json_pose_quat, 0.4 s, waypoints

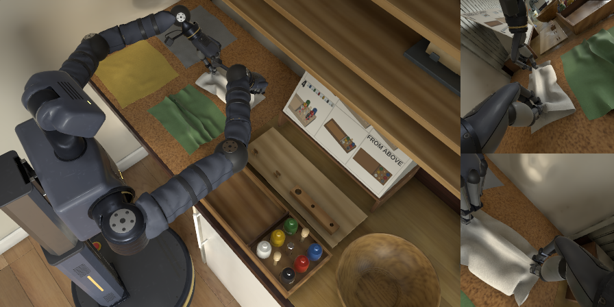R 668 100 40, -7 -2 -100, 95 29 -7, 0, tips 15 39 125, 24 51 126, 8 50 127, -10 43 56, -22 42 51. L 617 281 41, 5 -12 -99, -41 90 -13, 0, tips 20 -54 120, 22 -64 128, 5 -41 119, -10 -43 56, -22 -42 51. Base. Camera 67 -691 1332, 27 42 -87, 84 -55 0
{"right": {"position": [0.668, 0.100, 0.040], "rotation": [0.022, -0.593, -0.804, 0.028], "gripper": 0.000, "thumb": [0.015, 0.039, 0.125], "index": [0.024, 0.051, 0.126], "middle": [0.008, 0.050, 0.127], "ring": [-0.010, 0.043, 0.056], "little": [-0.022, 0.042, 0.051]}, "left": {"position": [0.617, 0.281, 0.041], "rotation": [0.014, -0.213, 0.975, -0.063], "gripper": 0.000, "thumb": [0.020, -0.054, 0.120], "index": [0.022, -0.064, 0.128], "middle": [0.005, -0.041, 0.119], "ring": [-0.010, -0.043, 0.056], "little": [-0.022, -0.042, 0.051]}, "base": [0.000, 0.000, 0.000]}

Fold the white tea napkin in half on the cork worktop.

{"right": {"position": [0.684, 0.099, 0.031], "rotation": [0.030, -0.594, -0.803, 0.039], "thumb": [0.018, 0.063, 0.115], "index": [0.020, 0.038, 0.120], "middle": [0.005, 0.039, 0.120], "ring": [-0.011, 0.043, 0.056], "little": [-0.021, 0.041, 0.051]}, "left": {"position": [0.628, 0.285, 0.029], "rotation": [0.007, -0.202, 0.978, -0.045], "thumb": [0.019, -0.073, 0.107], "index": [0.019, -0.035, 0.116], "middle": [0.005, -0.039, 0.118], "ring": [-0.010, -0.042, 0.056], "little": [-0.022, -0.042, 0.050]}}
